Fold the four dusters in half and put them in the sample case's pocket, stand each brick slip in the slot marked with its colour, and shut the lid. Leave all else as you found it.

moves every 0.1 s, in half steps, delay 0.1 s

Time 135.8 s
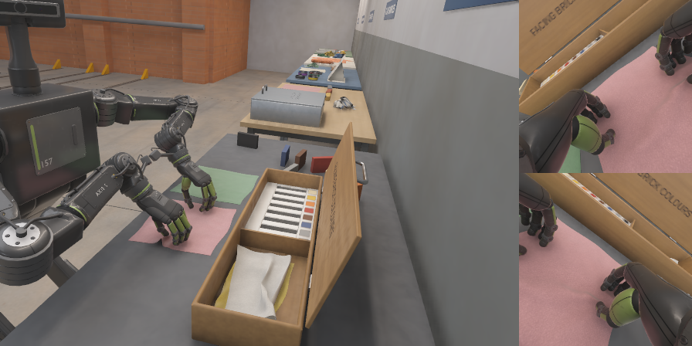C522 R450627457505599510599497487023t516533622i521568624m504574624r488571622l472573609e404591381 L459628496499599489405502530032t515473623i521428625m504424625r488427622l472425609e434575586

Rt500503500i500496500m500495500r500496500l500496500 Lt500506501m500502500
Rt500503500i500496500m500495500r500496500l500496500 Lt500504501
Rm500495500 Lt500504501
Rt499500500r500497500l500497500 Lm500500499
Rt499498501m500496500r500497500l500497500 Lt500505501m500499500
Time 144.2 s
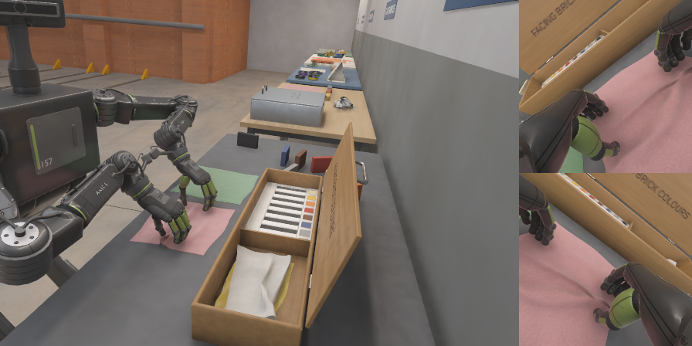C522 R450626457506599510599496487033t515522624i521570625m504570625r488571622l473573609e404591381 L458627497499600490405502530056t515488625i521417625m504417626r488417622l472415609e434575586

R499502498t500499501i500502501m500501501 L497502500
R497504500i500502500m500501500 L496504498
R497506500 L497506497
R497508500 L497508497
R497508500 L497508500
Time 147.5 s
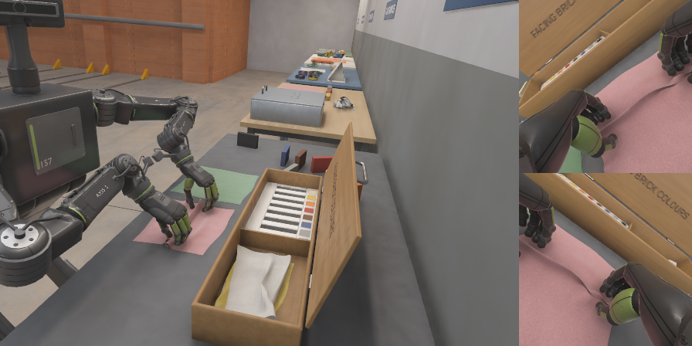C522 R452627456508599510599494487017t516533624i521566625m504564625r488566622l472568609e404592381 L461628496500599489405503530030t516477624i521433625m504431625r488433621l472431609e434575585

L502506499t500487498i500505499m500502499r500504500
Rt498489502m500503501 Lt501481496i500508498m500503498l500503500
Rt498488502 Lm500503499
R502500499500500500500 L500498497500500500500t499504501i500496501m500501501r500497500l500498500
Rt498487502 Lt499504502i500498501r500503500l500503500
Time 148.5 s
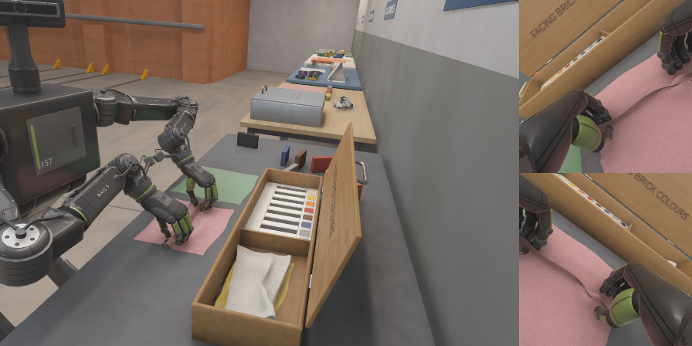C522 R453626456508599510599494486025t515525625i521565625m504566626r488565622l472567609e404592381 L462628496500599489405503530003t516459620i521444623m504438624r488441621l472439609e435576585

Rt498496501 Lt499514504i500489502
Rt499497500 Lt500506502i500496501m500497501
Ll500499500
Rt499498500 Li500501500
Lt500504501
Rt499499500 Li500501500m500501500r500501500
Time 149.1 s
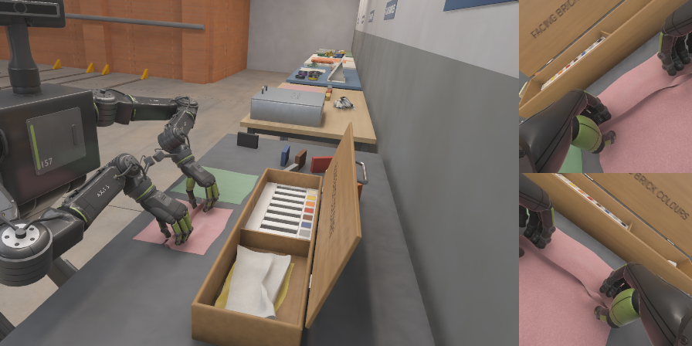C522 R453627456508599510599494487023t515526624i521565625m504565625r488565622l472567609e404592381 L462628496500599489405504530021t515470624i521435625m504435625r488434622l473432609e435575585

R496504498 L496502498i500501500
R496504498501500502500 L496504498t499504501
Rt499500501
R497506500
Rt499500501
Rt500501500i500499500r500496500l500496500 L497506500t500501500r500505500l500506500
R497506497t501506499i500497500m500498500r500494500l500494500 Lt501495499i500503500m500502500r500506500
Rt501507499i500495500m500495500r500495500 Lt500496500i500505500m500505500
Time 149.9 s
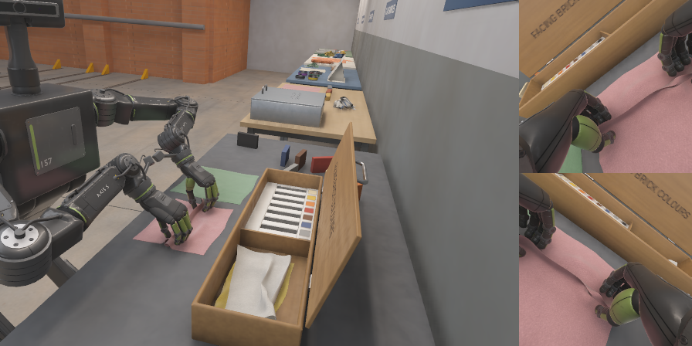C522 R452627457507599511599495487021t514528625i521564625m504565625r488563622l472565609e404592381 L462628496500599489405504530019t515469624i521435625m504435625r488437622l472435609e435576585

R496504498i500495500r500496500l501496500 Li500505500r500503500l500503500
Rt500501500i500495500m500495500r500495500l501495500 Lt500496500i500505500m500506500r500505500l500505500
R499504498i500495500m500495500r500495500l500495500 Lt500495500i500505500m500506500
Ri500495500m500495500r500495500l500495500 Lt501495500i500505500m500506500r500505500l500505500
R499506498i500494500m500495500r500495500l500495500 Lt501499500i500505500m500507499r500505500l500505500
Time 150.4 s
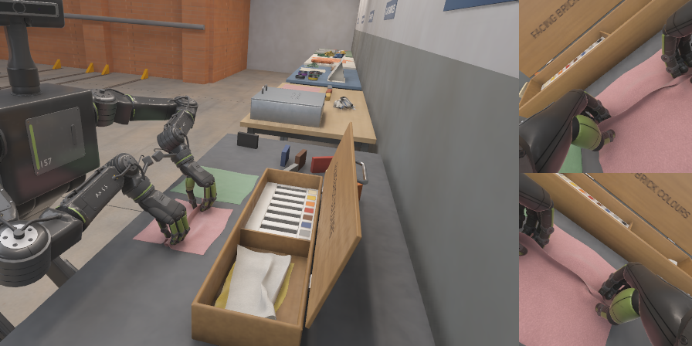C522 R452627457507599511599495487012t515531625i521558626m504558625r488556622l473558609e403592381 L461628496500599489405504530012t514468625i521442626m504440626r488444622l472442609e435576585

Ri500494500m500495500r500495500l500495500 L500506500i500506500m500502499r500505500l500505500
Ri500494500m500494500r500495500l500495500 Li500506500r500505500l500505500
R497506500498500501500i500493498m500499499r500495500l500495500 Li500506499r500505500l500505500
R494508500t501510498m500497499 Lt500495499i500503499m500502499r500502500l500502500
Rt502517496i499494498m501495498 L497504500t501489497i499505498m500504499
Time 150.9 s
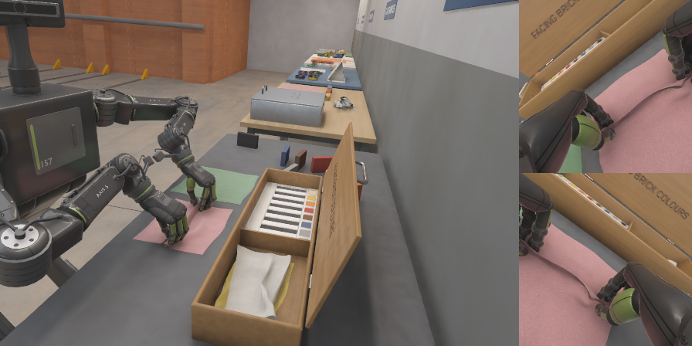C522 R452626457508599510599494486007t515530625i521549625m504554626r488549622l472551609e404592381 L462628496501599489405504530005t515466625i521450626m504442626r488451622l472449609e435576585

R496506498t502521494i499493497m501494498 Lt501482494i499507497m500506498
Rt502520494 Lt502481493i499508496m500505498r500501500l500501500
Rt502519494i499490496m500497499 Lm500504498
R499504498 L499502498m500503499
R499502498 L499500498
R499500498t502519493m500496498 L499498498i499509496
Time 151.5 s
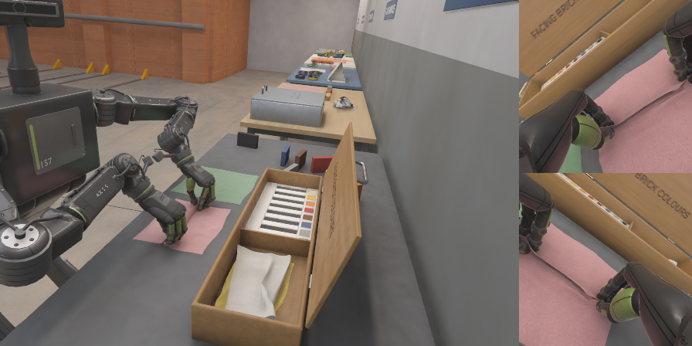C522 R452627457507599510599495487000t515535624i521549625m504551625r488547622l472549609e404592381 L461628496500599489405504530000t515464624i521451625m504447624r488453622l472451609e435576585

R499498498m500495498 L499496498t502481493
L497494500
R499496498 L497492500
R499488498i498489495 L497484500
R500480500 L496476498
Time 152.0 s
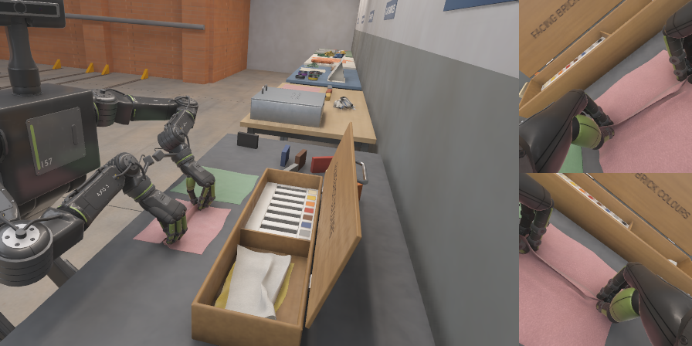C522 R452626457507599510599495487000t515535624i522549625m504550625r488547622l472549609e404592381 L461628496500599489405503530000t515464624i520451625m504448624r488453622l472451609e435575585

R500474500498498501500 L497470497
R499470498500498503500 L497468497
R500468497 L497468497498500501500
R500468497 L497468497
R502468499501500502500 L499468496
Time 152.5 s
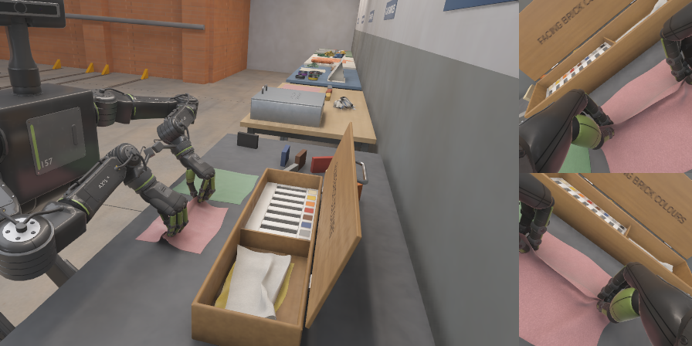C522 R452620456505599510599496487000t514536624i520550625m504550625r488547622l472549609e405589381 L461621496500599489405503530000t515464624i520451625m504448624r488453622l472451609e435573585

R503468497 L499468496
R503470495 L500468494
R502470493 L502468493498500501500
R502470493501500502500 L502468493
R503468492e503476495 L502468493
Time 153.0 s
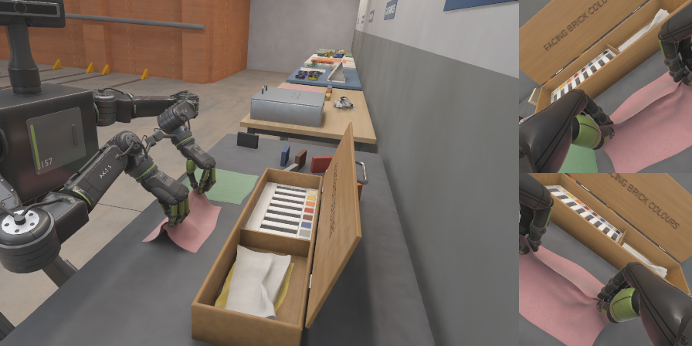C522 R453612456505599510599497487000t514536624i520549625m504550625r488547622l472549609e407584381 L462612494499599488405503530000t515464624i520451625m504448624r488453622l472451609e436570584

R505468490501500502500 L502468490
R505468490 L504468489500500503500
R504470489 L506468489
R504470489503500500500 L506468489498500501500
R504472489 L504472489
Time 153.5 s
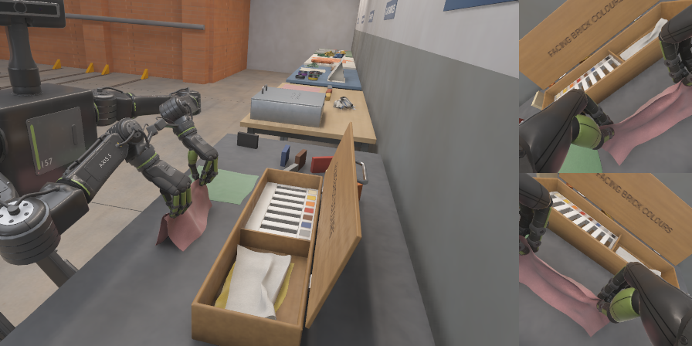C522 R455604454503599511599498487000t514536624i520549625m504550625r488547622l472549609e407580380 L464605492498599488405502530000t515464624i520451625m504448624r488453622l472451609e439567582

R504474489 L504474489
R502480490 L503480492
R502484493 L503486495498500501500e503488497
L500492497
hold
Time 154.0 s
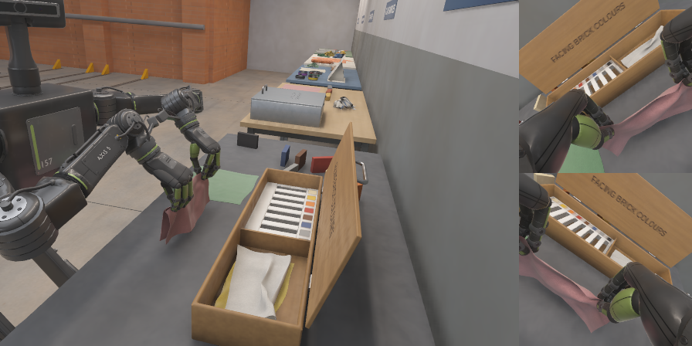C522 R456599451503599512599498487000t514536624i520549625m504550625r488547622l472549609e407577379 L465600490497599488405501530000t515464624i520451625m504448624r488453622l472451609e441565580

hold
hold
hold
hold
hold
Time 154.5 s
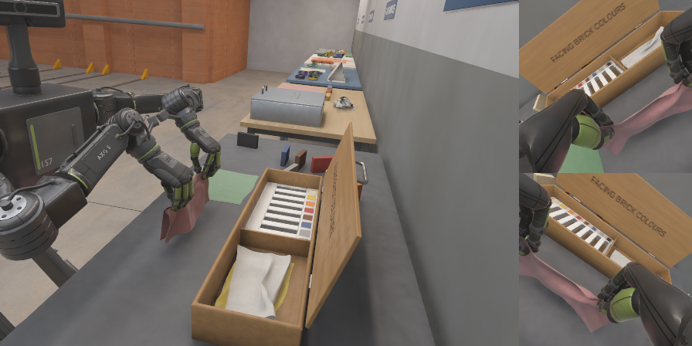C522 R456599451503599512599498487000t514536624i520549625m504550625r488547622l472549609e407577379 L465599490497599487405501530000t515464624i520451625m504448624r488453622l472451609e441565580

R497494490503500500500 L497494490
R496492480 L496492480
R495490470 L495490470
R496490464 L496490464
R497488460 L496488459
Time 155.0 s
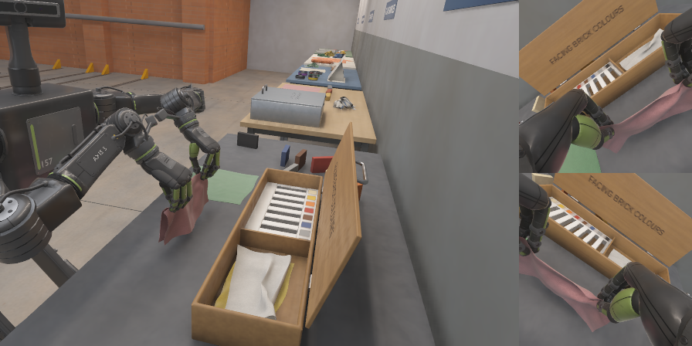C522 R456598448503599513599499487000t514536624i520549625m504550625r488547622l472549609e405577376 L465598487497599487405501530000t515464624i520451625m504448624r488453622l472451609e443564576

R499488459501500502500 L496488456
R499488456 L499488456
R501488455 L500490457
R502488456 L500490457498500501500
R503490458 L502490456
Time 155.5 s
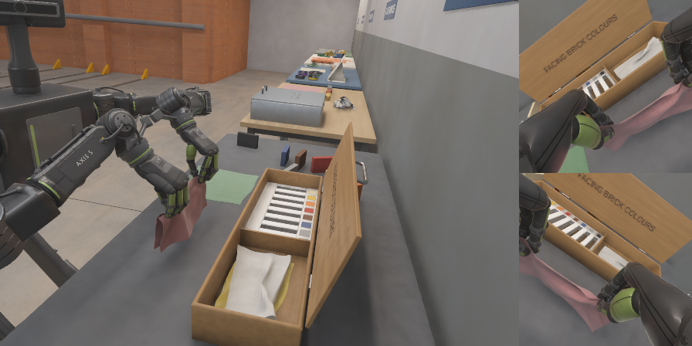C522 R457595436502599514599499487000t514536624i520549625m504550625r488547622l472549609e397576368 L465596475497599487405501530000t515464624i520451625m504448624r488453622l472451609e452563562

R503492458 L503490458
R504492459501500502500 L503492458
R506492461 L504494459
R507494459e477492480 L507494459e514490461
R507496459 L509494461
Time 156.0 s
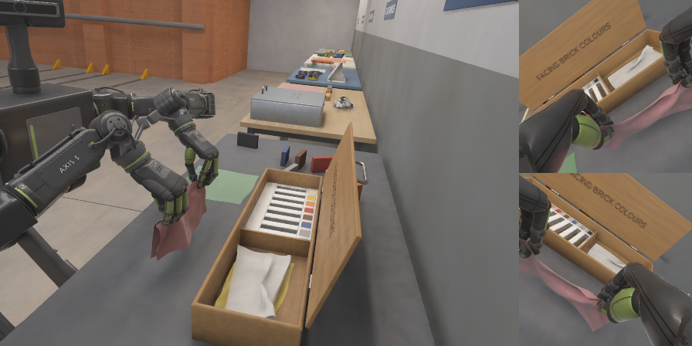C522 R458593426501599514599500487000t514536624i520549625m504550625r488547622l472549609e392576363 L467594464496599487405501530000t515464624i520451625m504448624r488453622l472451609e455562553

R506496461 L507496462
R507496459 L507498459
R509496458 L509498458
R512498456 L510498457
R512498456 L512496456
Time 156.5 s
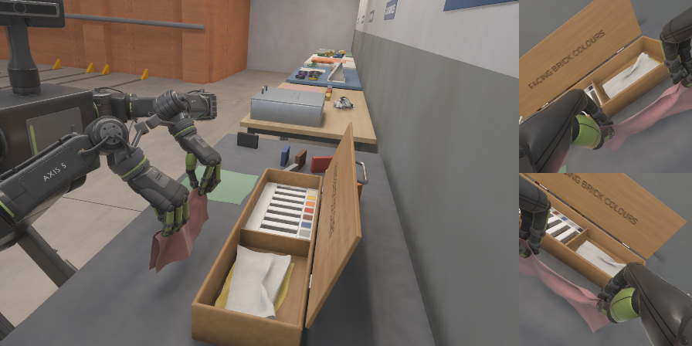C522 R461593415501599515599500487000t514536624i520549625m504550625r488547622l472549609e386575359 L469594453496599487405500530000t515464624i520451625m504448624r488453622l472451609e458561542

R512498456 L515496456
R514498459 L514498459
R518498463 L518498463
R519498467 L519498470
R513498481 L513498484
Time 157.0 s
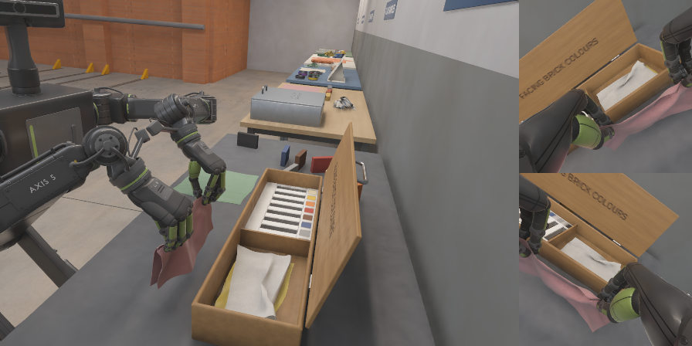C522 R465593403501599515599500487000t514536624i520549625m504550625r488547622l472549609e383575357 L474594441496599487405501530000t515464624i520451625m504448624r488453622l472451609e459561530

hold
hold
hold
hold
hold
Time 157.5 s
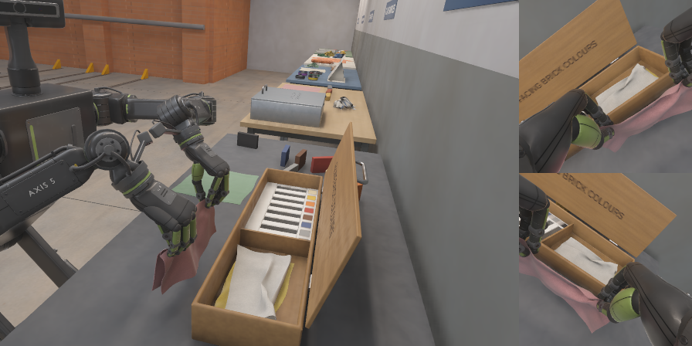C522 R467592400502599515599500487000t514536624i520549625m504550625r488547622l472549609e383575357 L476594439497599487405501530000t515464624i520451625m504448624r488453622l472451609e459561528

R500498503 L500498503
R500496506
hold
L498498504
hold
